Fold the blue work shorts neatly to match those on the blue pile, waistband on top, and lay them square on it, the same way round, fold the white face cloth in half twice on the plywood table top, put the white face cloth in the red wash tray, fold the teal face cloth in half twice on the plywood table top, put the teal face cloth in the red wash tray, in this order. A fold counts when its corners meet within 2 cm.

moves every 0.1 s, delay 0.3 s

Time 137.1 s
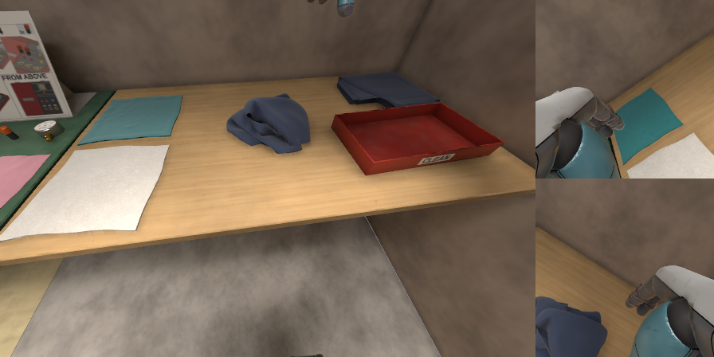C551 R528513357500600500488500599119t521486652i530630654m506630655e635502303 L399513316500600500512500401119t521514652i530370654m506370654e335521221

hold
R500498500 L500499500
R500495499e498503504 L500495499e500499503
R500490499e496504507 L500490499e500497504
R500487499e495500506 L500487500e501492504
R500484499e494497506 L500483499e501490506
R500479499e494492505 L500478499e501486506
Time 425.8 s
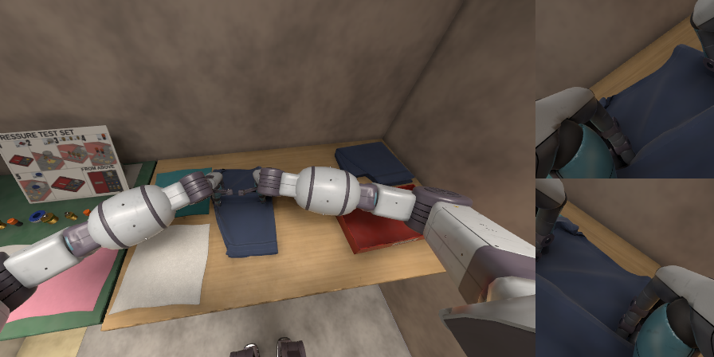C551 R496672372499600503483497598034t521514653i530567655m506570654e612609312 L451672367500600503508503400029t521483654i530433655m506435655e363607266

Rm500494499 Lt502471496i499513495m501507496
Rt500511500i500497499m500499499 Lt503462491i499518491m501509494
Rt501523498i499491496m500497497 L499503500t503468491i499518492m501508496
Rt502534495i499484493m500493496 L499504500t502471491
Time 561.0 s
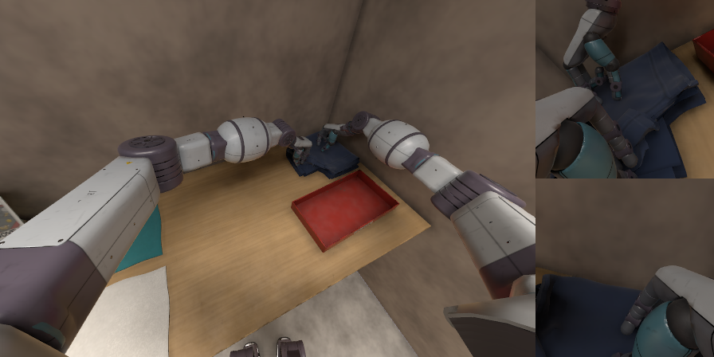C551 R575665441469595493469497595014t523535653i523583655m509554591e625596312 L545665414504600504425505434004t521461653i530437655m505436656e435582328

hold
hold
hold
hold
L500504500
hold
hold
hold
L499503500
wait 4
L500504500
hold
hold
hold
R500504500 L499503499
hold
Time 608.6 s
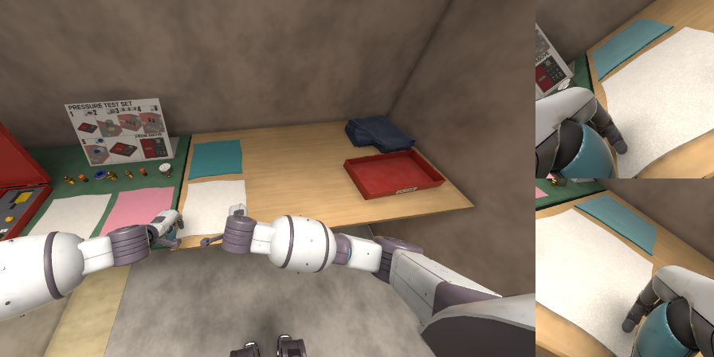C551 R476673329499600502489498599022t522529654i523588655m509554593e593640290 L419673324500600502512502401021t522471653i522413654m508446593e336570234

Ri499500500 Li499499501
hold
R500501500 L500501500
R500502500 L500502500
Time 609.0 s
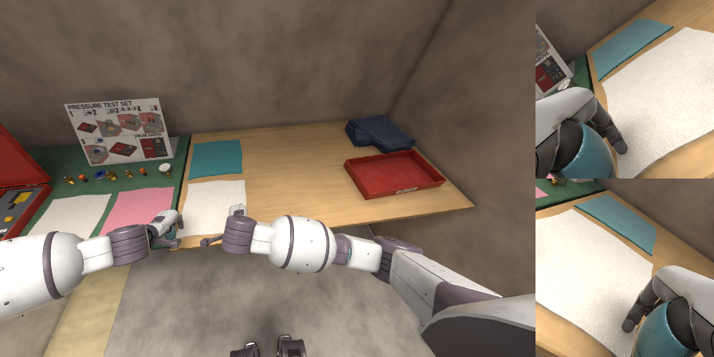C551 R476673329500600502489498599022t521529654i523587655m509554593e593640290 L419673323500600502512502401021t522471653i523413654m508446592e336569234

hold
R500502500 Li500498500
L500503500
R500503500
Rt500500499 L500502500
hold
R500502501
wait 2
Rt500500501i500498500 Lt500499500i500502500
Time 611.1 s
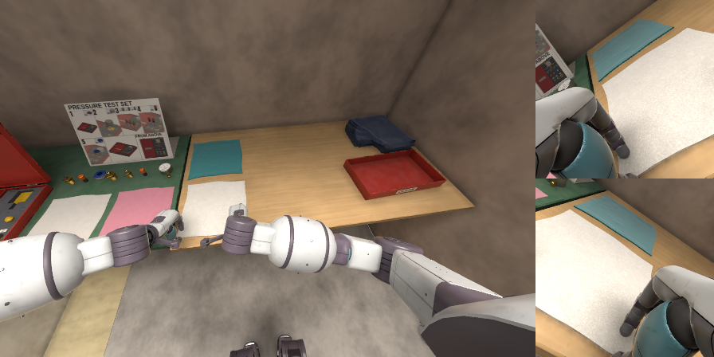C551 R476673329499600502489498599009t522537653i524580655m509554593e593640290 L419673324500600503512503401009t522464653i524421655m508446592e336570234

R500502499t500505500i501491499 Lt500495500i501506500
Rt500505500i501491499 Lt500495500i501507500
Rt500505500i501493499 Lt500495500i500502500
Rt500507499i501497499 Lt500495500i500500499
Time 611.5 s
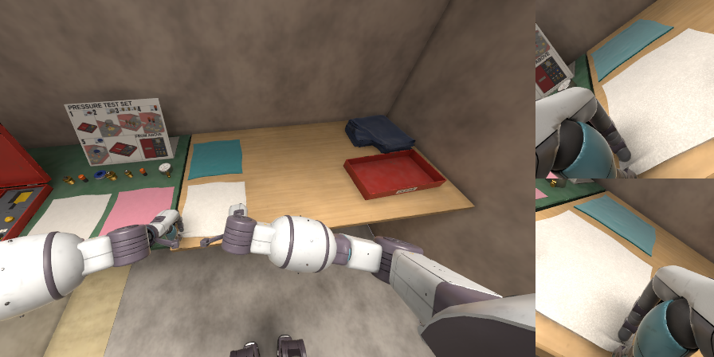C551 R476673329499600502489498599000t522543654i524573656m509554593e593640290 L419673324500600502512502401002t521458653i524426655m508446592e336570234

R500503500t500508499 Lt500495500
Rt500510497i502488497m500500499 L499502499t500494499
R500502500t502521492i504476491m500500497 Lt500494500
Rt503531486i506465485m500499496 L499503500t500492498i501509498
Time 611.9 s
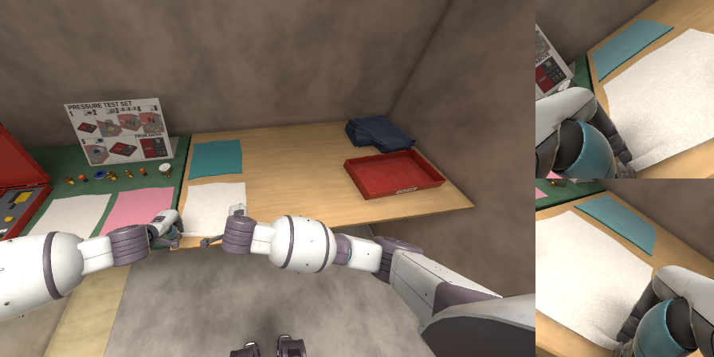C551 R476673329499600502489498599000t522546654i524569656m509554593e593640290 L419673324500600502512502401000t521453654i524428656m508446592e336570234

Rt503533485i506465484m500500496 Lt502482493i504520493m500500497
Rm500500496 Lt504471486i506531487m500500496
Rm500500496 Lt504468486i506532486
R499503500m500500496 Lm501500496
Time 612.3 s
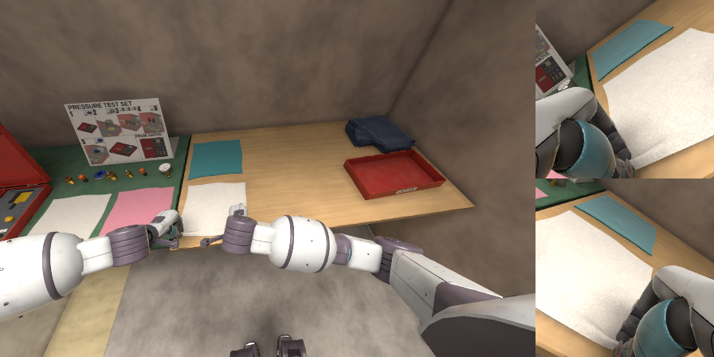C551 R476673329499600502489498599000t522547654i525567656m509554590e593640290 L419673323500600502511502401000t521449654i524426656m508446592e336569234

Rm500500496 Lm501500496
Rm500500496 Lm500500496
R500502499m500500496 Lm500500496
Rm500501497 Lm500500496
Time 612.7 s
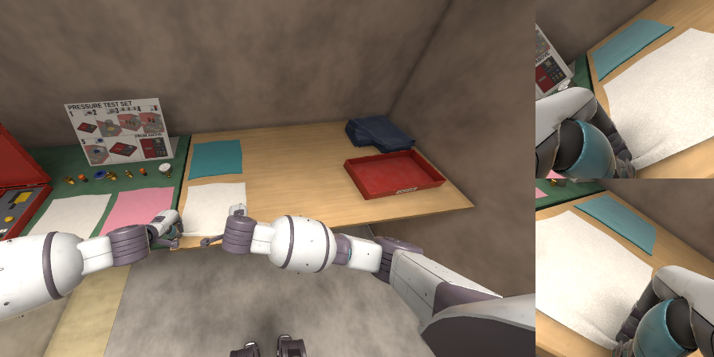C551 R476673329499600502489498599000t522546654i525566656m509554585e593640290 L419673324500600502512502401000t522449654i524428655m508446588e336570234

R500503500 Lm500500496
Rm500502498 Lm500500497
Lm500499497
hold
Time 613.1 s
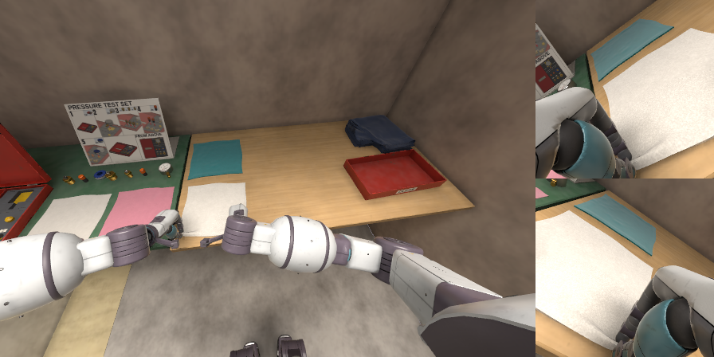C551 R476673329499600502489498599000t522546654i525566656m509554580e593640290 L419673323500600502512502401000t522449654i524428655m509445583e336569234

R500502500
hold
hold
R500503500
L500502500
hold
R500502500 L500503500
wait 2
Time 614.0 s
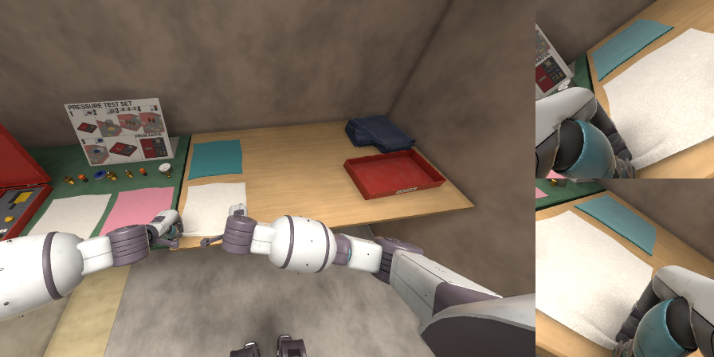C551 R476673329499600502489498599000t522546654i525566656m509556578e593640290 L419673324500600502512502401000t522449654i524428655m509444578e336570234

R500503500
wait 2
R500500500 L500500500
R500496501 L500496501
R499491502 L500492503
R499487504 L500488504499499500500
R500486505499500499500 L500486505
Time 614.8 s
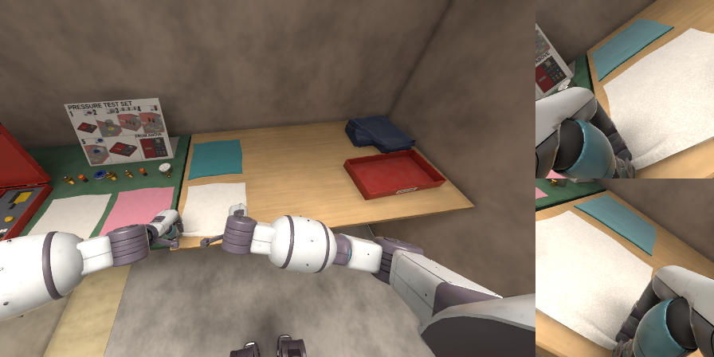C551 R476673329499600502489498599000t522546654i525566656m509556578e593640290 L419673323500600502512502401000t522449654i524428655m509444578e336569234

R500486507498500499500 L500485508498500500500
R499486509498500499500 L499486511
R499487512498500500500e496493512 L499487512498500500500
R499488513497500500500 L499488513497500500500
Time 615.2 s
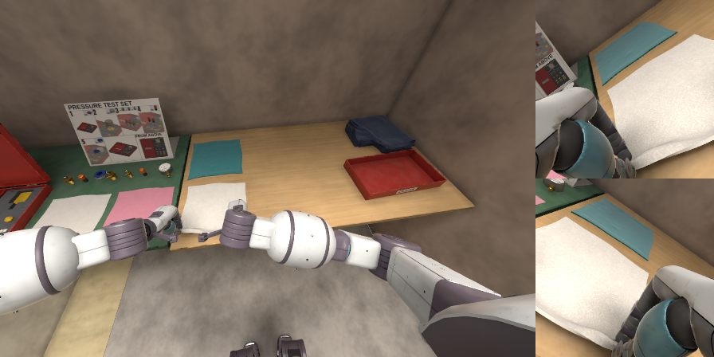C551 R476668331500600501489499599000t522546654i525566656m509556578e591639292 L419667325500600501512501401000t522449654i524428655m509444578e336568234

R499488514 L499488514497500500500
R499490515498500499500 L499490515498500499500
R499492515498500499500 L499492515498500499500
R498493516497500500500 L499493515498500500500
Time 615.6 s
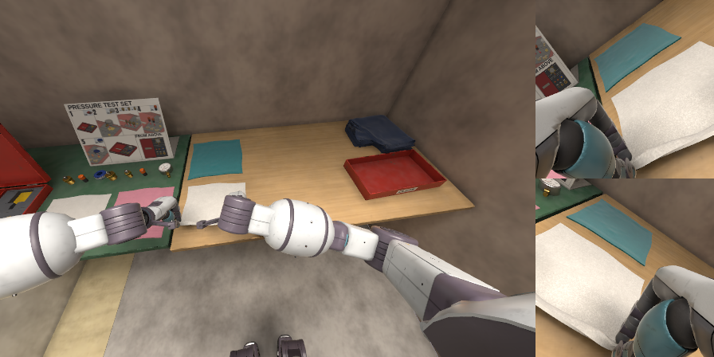C551 R476662336500600497489503599000t522546654i525566656m509556578e590637296 L419662330500600497512497401000t522449654i524428655m509444578e336566236

R498493517 L499493516498500500500
R499494517498500500500e497492510 L499494517497500500500e503497514
R499494517497500500500 L499494518497500500500
R499495519 L498495519498500500500
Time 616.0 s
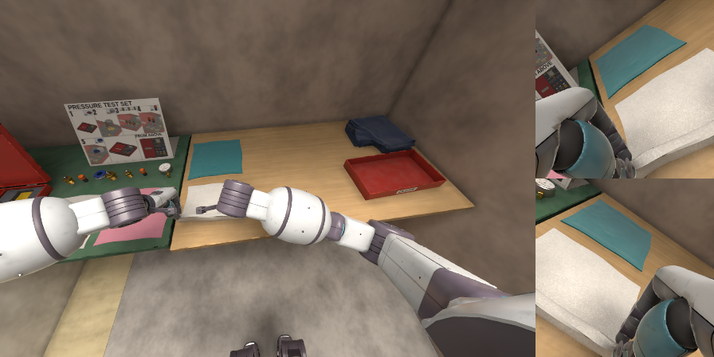C551 R475658342501600494489506599000t522546654i525566656m509556578e587635300 L418658337500600495512495401000t522449654i524428655m509444578e337566240

R499498518498500500500 L498498517498500499500
R498499517498500500500 L499499517498500499500
R498499517498500500500 L498500518498500500500
R499502518498500500500 L498502518498500500500
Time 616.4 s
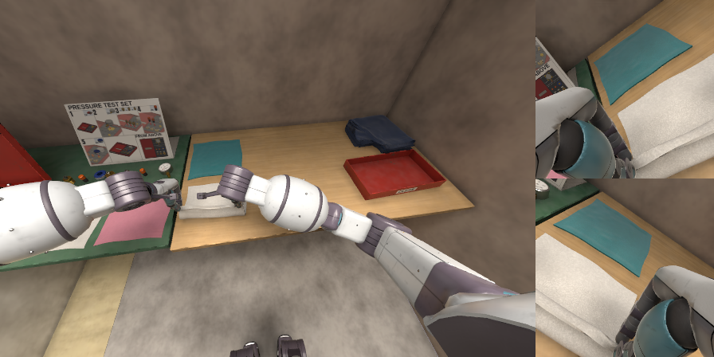C551 R475656350501600491489509599000t521546654i525566655m509556578e585632304 L417656344500600491512491401000t522449654i524428655m509444578e338566246

R499503519498500500500 L499503518498500500500
R499504518498500500500 L499504518498500500500
R499505517498500500500e497494508 L499505517498500500500
R499506517498500500500 L498506516498500499500e505501514
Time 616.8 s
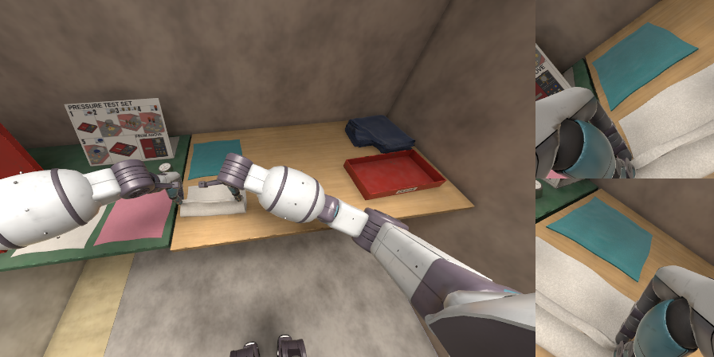C551 R474657357502599487489513599000t521546654i525566655m509556578e583630307 L417656352501599487512487402000t522449654i524428655m509444578e340567252

R499506516 L498506516
R499508515499500500500 L499507516499500500500
R499509514 L499510514
R499510512 L500511512499500500500
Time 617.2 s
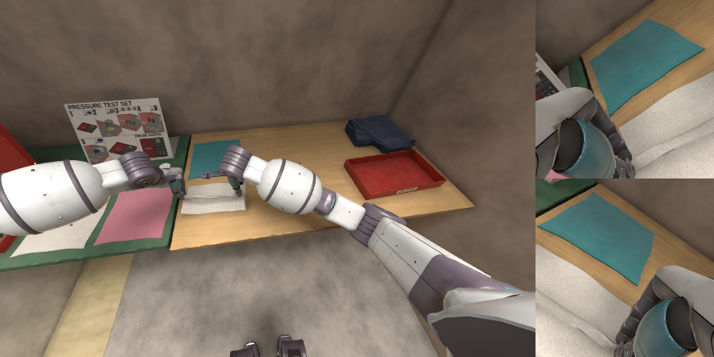C551 R474659364502599484489516598000t520546654i526566655m509556578e581628310 L416658359502599484512484402000t522449654i524428655m509444578e342568258

R500510511500500500500 L499511510
R500508508499500500500 L500508508
R500506505 L500506505500500500500
L500503502
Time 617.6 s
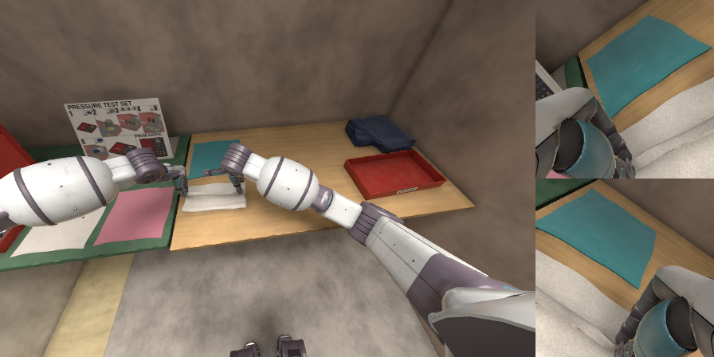C551 R473663370502598483489517598000t520547654i526565655m509556578e580627310 L416662365502598482512482402000t522449654i524428655m509444578e345570263

R501501501
R500500500
hold
hold
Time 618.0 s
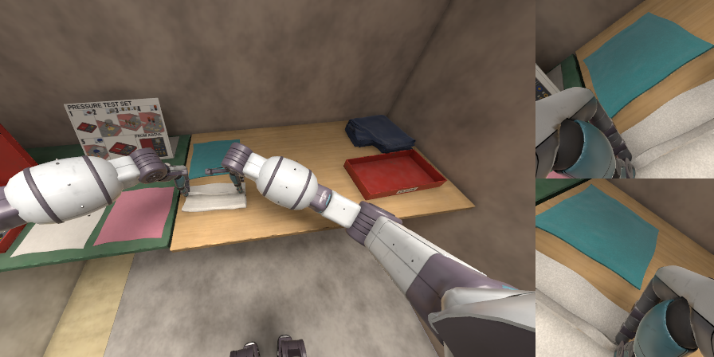C551 R473665372502598482489518598000t520547654i526565655m509556578e579628310 L416665366502598482512482402000t522449654i524428655m509444578e346572265

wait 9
R500501502 L500501502
R500501504501500500500 L499502504501500500500
R500502506502500500500 L499503506
R499503508502500500500 L499503507502500500500
R499504509503500501500 L500504508503500500500
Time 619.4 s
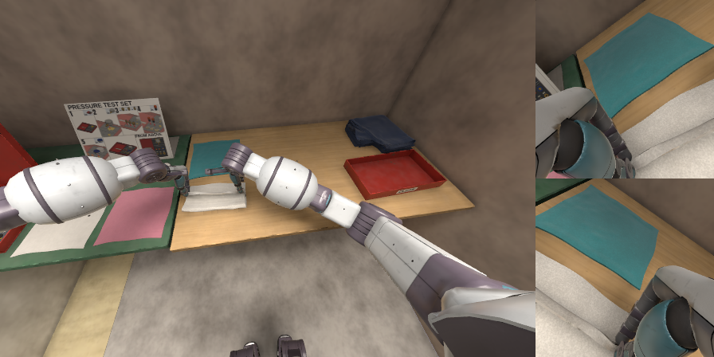C551 R473665372502598482489518598000t520547654i526565655m509556578e579628311 L416665367502598482512482402000t522449654i524428655m509444578e346572265

R500504509503500501500 L499505509503500500500
R500505508503499500500 L499505509503500500500
R499505508503499500500 L499505508503500501500
R499506508504500501500t505533486 L499506507503500501500
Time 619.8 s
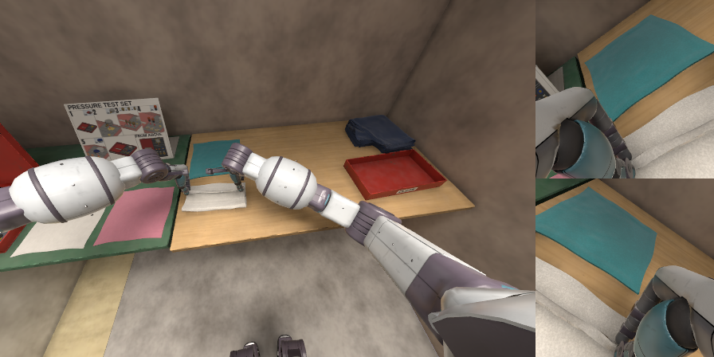C551 R473666375502599485489515598000t520547654i526565655m509556578e578628311 L415666370502599485512485402000t522449654i524428655m509444578e347573266

R500506507504500501500 L499506507504500500500
R501506506503500501500 L499505506504500500500e501501501
R500505505503500500500 L499505505503500501500
R500505503503500500500 L499504504503500501500
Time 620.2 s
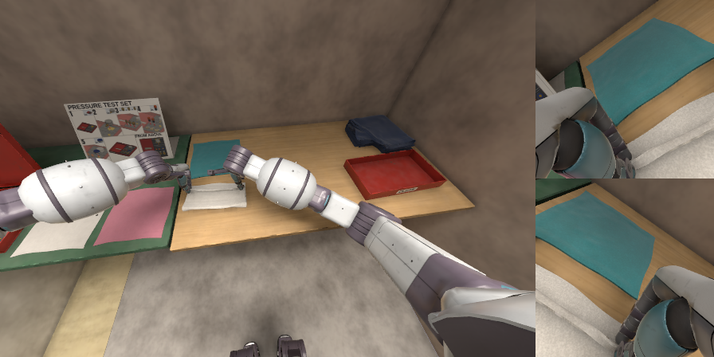C551 R473668379501599490488510599000t520547654i526565655m509556578e579628310 L415668373501599489512489401000t522449654i524428655m509444578e348575267

R500504502 L499504502
hold
R500500501501500500500
hold
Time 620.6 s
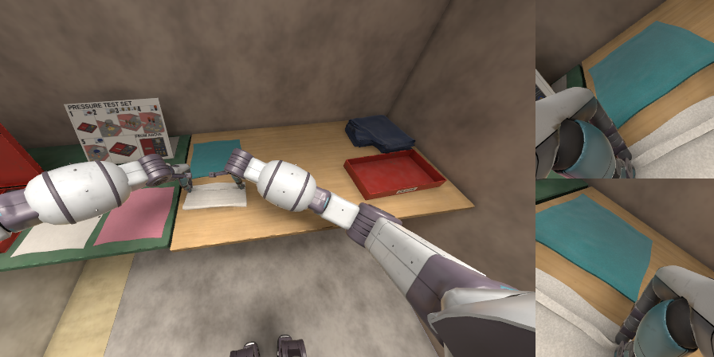C551 R472671381501600494488506599000t520547654i526565655m509556578e579628310 L415671376500600494512494401000t522449654i524428655m509444578e348576267

hold
hold
hold
hold
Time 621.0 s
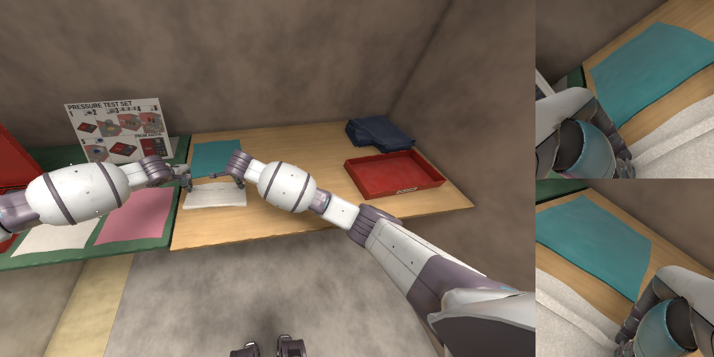C551 R473671382501600495488505599000t520547654i526565655m509556578e579629309 L415671376500600494512494401000t522449654i524428655m509444578e348576267

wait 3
Rt505531487i505470486m500500501 Lt503471487i505530487
Rt503517493i502485493m500499504 Lt502486493i503516493m500501503
Rt502494498i498509499m500498509 Lt500510499i499496499m500501509
Rt502481500i497521500m500500508 Lt498521500i496484499m500501513
Rt502479500i497524499m500499509 Lt499524500i497481500m500500511
Rm500500507 Lt499517500i498486500
Rt500495500i499506500m500499504 Lt500506500i499496500
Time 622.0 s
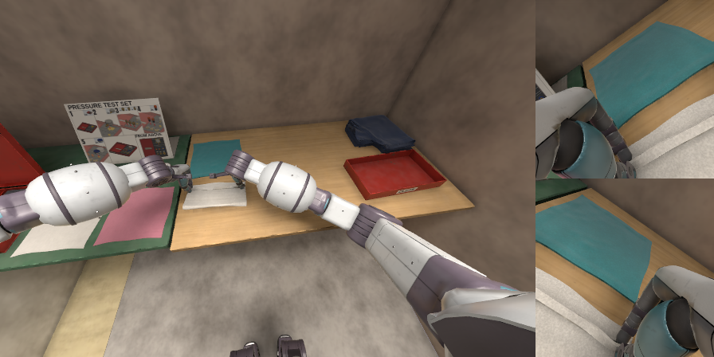C551 R473671382501600495488505599000t520545652i525569654m509554585e579629309 L415671376500600494512494401000t522453653i525427654m509446585e348576267

Rt500501500i500500501m500500502
hold
Rt500501500i500498500
hold
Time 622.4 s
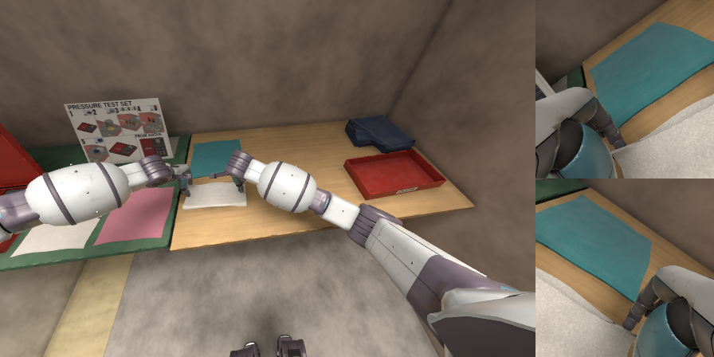C551 R473671382501600495488505599026t521526653i522590655m509554592e579629309 L414671376500600494512494401024t521473653i522411654m509446593e348576267

hold
R499499505501501501500t500498500i500502500e501497503 L500499505502500500500t500502500i500499500
R499497509503500501500 L499497510504500500500
R499493510504498501500 L499493509504502500500
R497489507503496501500 L499490505504505500500i500499500
R496482504502494500500 L499484500503508500500
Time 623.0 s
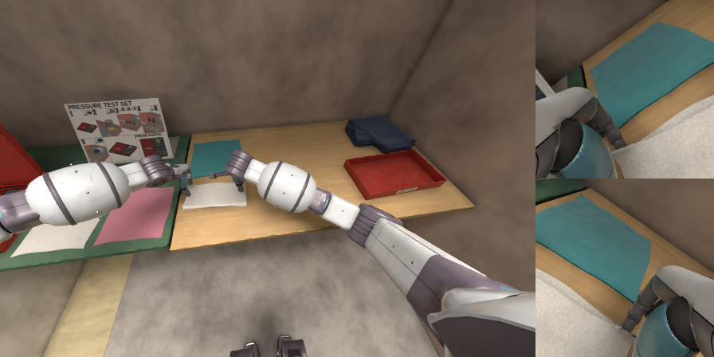C551 R472671383500600496488504599024t521527653i522589655m509554593e579628310 L414671377500600495512495401024t521473653i522411654m509446593e349576267

R494479502502492500500 L499481497502511500500
R492480500501491500500 L498482496501511500500
R492485500500490501500 L499487496501511500500
R492490500500490501500 L499492496501511500500
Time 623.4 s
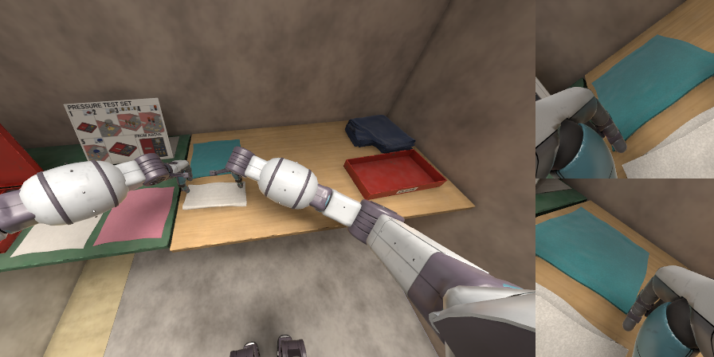C551 R471666386500600500483500599026t521526653i522591655m509554593e580626312 L414666379500600501505501400026t521474653i522410654m509446593e347575265

R492495500500490501500 L500495496500512500500e496489496
R491498499499489501500 L501497494500512500500e496489497
R491498499499489501500 L500497493500511500500
R491499498499489501500e502493506 L500498492500511501500
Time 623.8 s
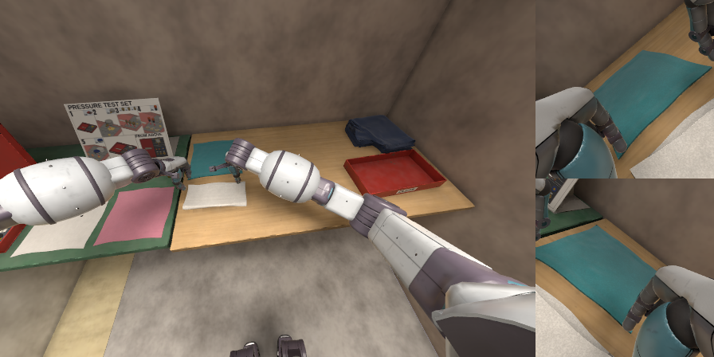C551 R468659386499600501469498595026t521526653i522591655m509554593e581623315 L414660378500600503488503401026t521474653i522410654m509446593e345570262

R490497499500490501500e502491506 L501497492501511501500
R490497500499490501500e500492505 L501497492501511500500
R489499499499489501500 L501500490500511500500
R489498499499489501500 L500498490500511501500
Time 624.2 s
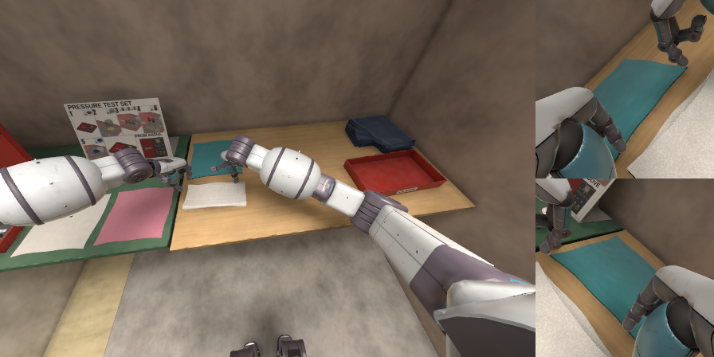C551 R464659385498600500454499589026t521526653i522591655m509554593e582620317 L414659375499600503472502404026t521474653i522410654m509446593e343566260

R488499499499490501500 L501498490500511501500
R488498499499490501500 L501499490500511500500
R487498498499489501500 L501499490500512500500
R487499499500489501500 L501499489500512500500
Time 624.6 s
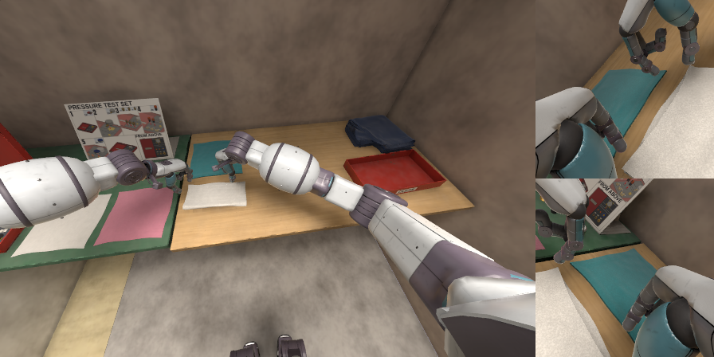C551 R459658385497600499441499581026t521526653i522591655m509554593e581618319 L414659371498600504456503410026t521474653i522410654m509446593e341563258

R487499499500489501500 L502499489500511500500
R487499499499489501500 L502499490500511501500
R486499499499490501500 L501499490500511501500
R486499499499490501500 L501500490500511500500
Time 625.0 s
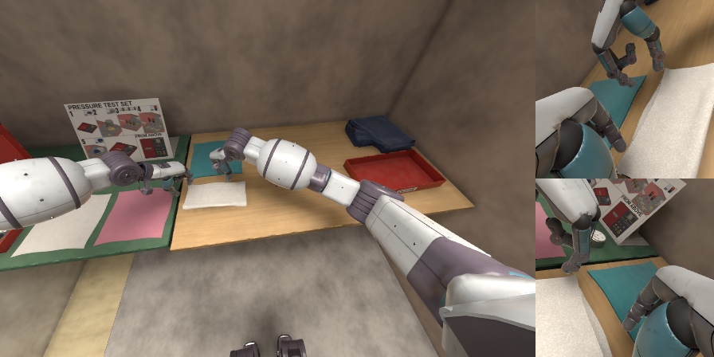C551 R454657385497600498429499570026t521526653i522591655m509554593e578615322 L415658367498600505441503419026t521474653i522410654m509446593e340561256

R486499498499490501500 L501500491500511500500
R486499498499489501500e491493507 L501499492500511501500
R485500499499489501500e490492507 L501500492500512501500e500497501
R485500499499490501500 L501500494500512501500
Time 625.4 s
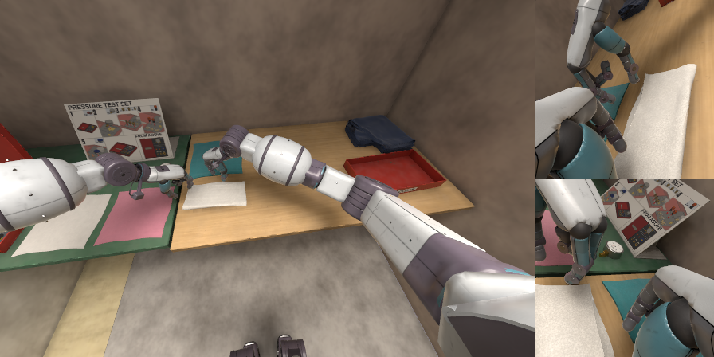C551 R448657384496600496419499559026t521526653i522591655m509554593e574613324 L415658363498600507429503430026t521474653i522410654m509446593e339560254

R485499498499490501500 L501500495500511500500
R485500499500489501500 L500501495499510500500
R485500499500489501500 L500500495500509500500
R484500498499489500500 L501500496500509500500
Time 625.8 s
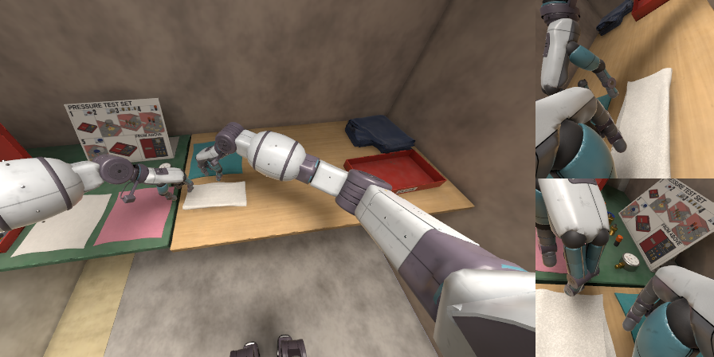C551 R441657383496600495411499545026t521526653i522591655m509554593e569610327 L416657359498600508418503443026t521474653i522410654m509446593e339559254

R484501497499489500500 L501501496500510500500
R482502497500488501500 L501502496500510500500
R482503498500489500500 L501503497500509500500
R481502497499489500500 L502502497500509500500
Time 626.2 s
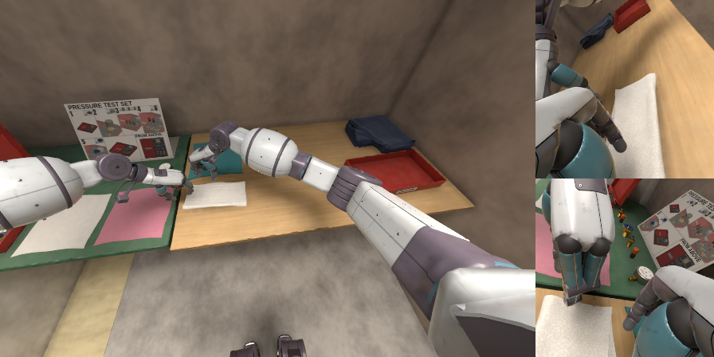C551 R435657383496600493405498530026t521526653i522591655m509554593e562608329 L416658357499600508411503455026t521474653i522410654m509446593e339560254

R481502496499489500500 L502503497500509500500
R482504496500489500500 L502504497500509501500
R481503497500489500500 L502503498500509501500
R482502497500489500500 L502502498500509500500
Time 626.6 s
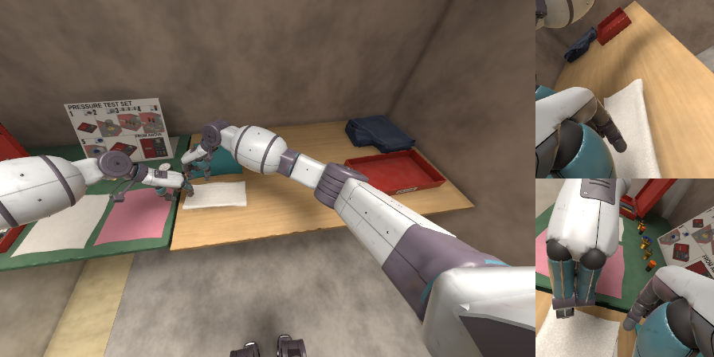C551 R427658381497600492401498513026t521526653i522591655m509554593e552606330 L416658356500600509405503468026t521474653i522410654m509446593e340562255

R484502498500491500500 L501502499500508500500
R487502498500493500500 L501503499500506500500e502500506
R490502498500495500500e487494501 L501502499500504500500
hold
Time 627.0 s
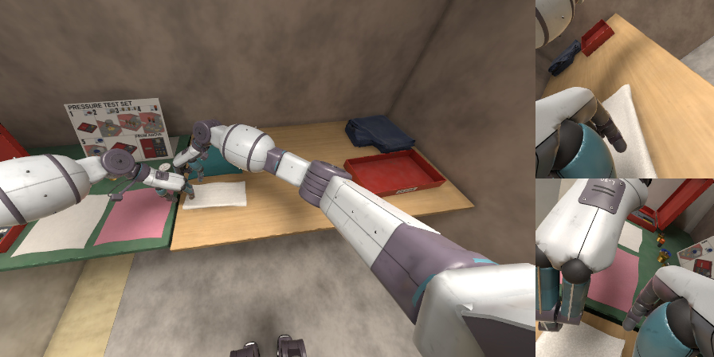C551 R419659380498600491400498497026t521526653i522591655m509554593e541604330 L417660355501600509402502482026t521474653i522410654m509446593e341564257

hold
hold
R500500500
R500501500 L500501501
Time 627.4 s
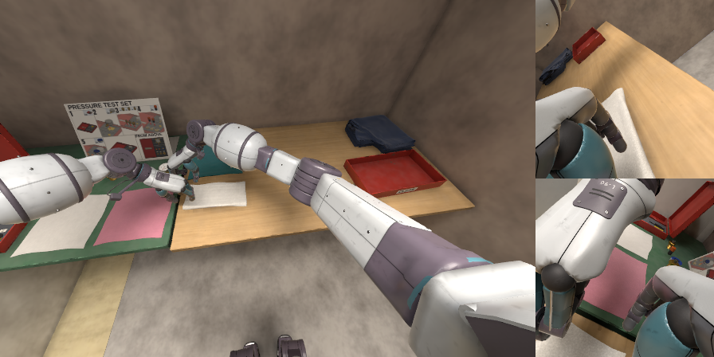C551 R415660379499600491401498489026t521526653i522591655m509554593e535602330 L418660354501600509401502488026t521474653i522410654m509446593e342564258

R501508501 L500508502
R503516502500499500500 L500515503
R503520502 L500519504
R503518502 L500517504
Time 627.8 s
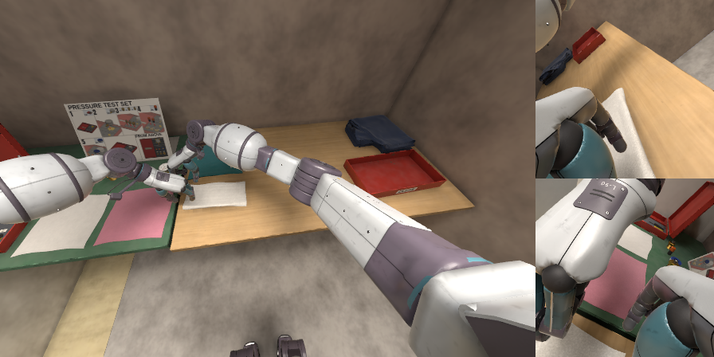C551 R415661379499600491401498489026t521526653i522591655m509554593e535602331 L418661355501600509401502488026t521474653i522410654m509446593e342564259

R502511501 L501511502500501500500
R500503500500500500500 L500504501
R499499500
hold
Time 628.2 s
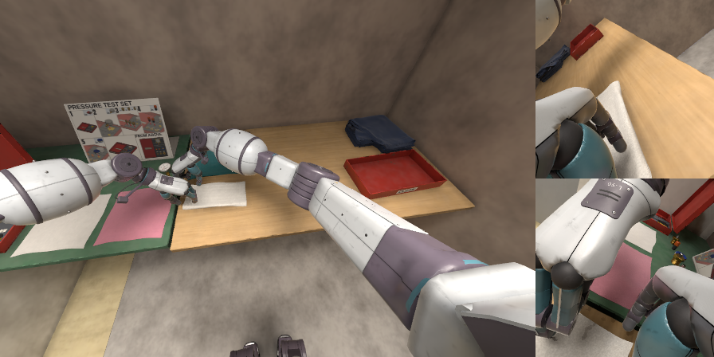C551 R417668379499600491401498488026t521526653i522591655m509554593e534604329 L418668356501600509401502488026t521474653i522410654m509446593e343567261

hold
hold
R500501500 L500501500
R500503500 L500503499
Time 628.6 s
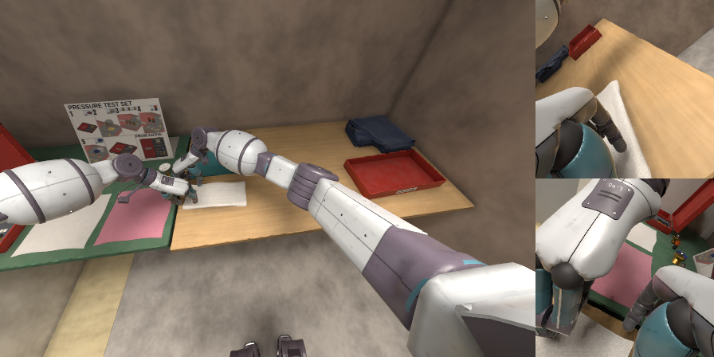C551 R416668380499600491401498488026t521526653i522591655m509554593e534605329 L418668356501600509401502489026t521474653i522410654m509446593e344568262

R500505500 L500505499
R500505500 L500506500
R500506500 L500506501500499501500
R500506500e501497502 L500506500
R501506500e502494504 L500505500
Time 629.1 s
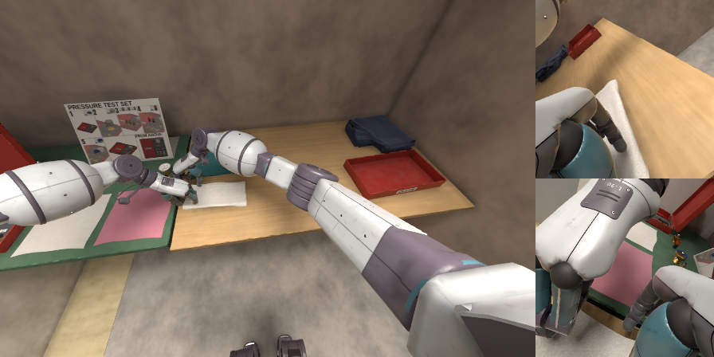C551 R416670380499600491401498488026t521526653i522591655m509554593e533605328 L418670356501600509401502489026t521474653i522410654m509446593e344569262

R501504501e501494504 L500505500
R500505500e500497502 L500506500
R500506500 L500507499
R500499500 L500500500
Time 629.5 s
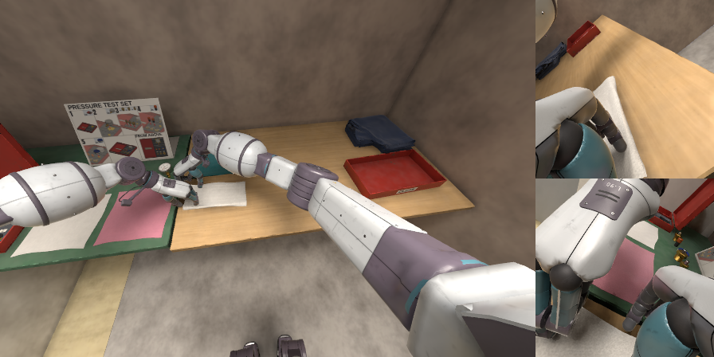C551 R416672380499600491401498488026t521526653i522591655m509554593e534604329 L418672356500600509401501488026t521474653i522410654m509446593e344570262

Li500500501
R500499501
hold
hold
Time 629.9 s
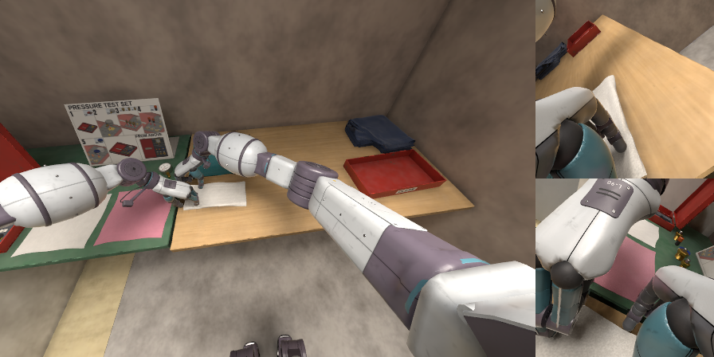C551 R416673380499600491401498488026t521526653i522591655m509554593e533603330 L418673356501600509401502488026t521474653i522410654m509446593e344570262

Li500499500
hold
R500501500
R500502500t500500501 L499502500
R500503500
